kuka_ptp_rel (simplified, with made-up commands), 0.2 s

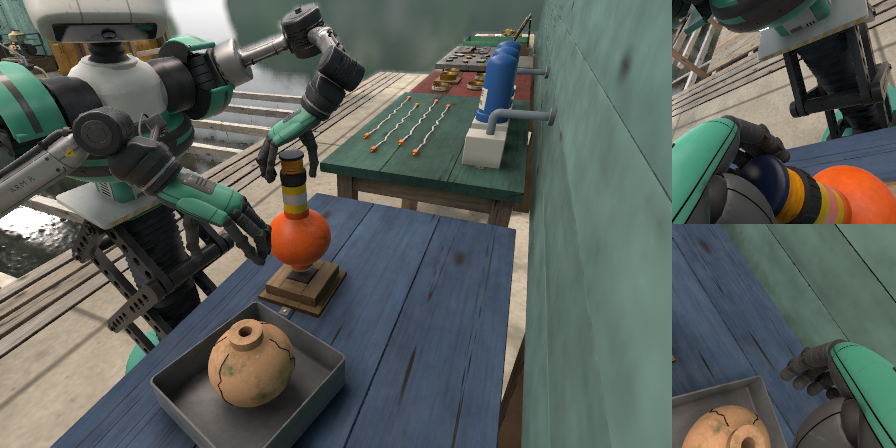R joints 60 56 -38 119 71 -80 15, 491 -168 1009, 1 1 -100, 82 57 1, 80, tips 15 -1 124, 21 95 126, 3 94 126, -12 95 121, -27 94 107. L joints 121 32 -111 88 146 -90 -101, 425 81 1024, 0 1 -100, 86 51 0, 66, tips 15 -7 125, 21 -87 126, 4 -87 126, -13 -88 121, -27 -88 109. Torso joints 236. Base. Camera 868 -473 1335, -45 72 -53, 86 51 -3

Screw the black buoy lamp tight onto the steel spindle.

L: PTP_REL {A1 2.96, A2 8.34, A3 -1.43, A4 9.66, A5 -2.42, A6 14.79, A7 20.10}
L: GRIP(65.9)
